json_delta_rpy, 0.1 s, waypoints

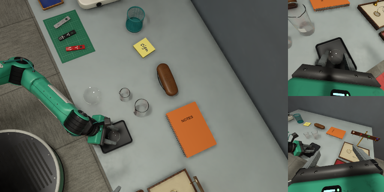R 468 -421 264, 83 19 -52, 34 -92 20, 110. L 560 -181 23, 51 -45 -74, -66 -75 0, 49. Camera 410 -348 1218, 28 19 -94, 82 -56 13

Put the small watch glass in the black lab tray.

{"right": {"position": {"x": -0.1, "y": 0.6, "z": 0.1}, "rotation": {"roll": -0.1, "pitch": -0.1, "yaw": 0.0}}, "left": {"position": {"x": 0.1, "y": -0.1, "z": -3.1}, "rotation": {"roll": 0.2, "pitch": 0.1, "yaw": -0.2}, "grip": 0.42}}
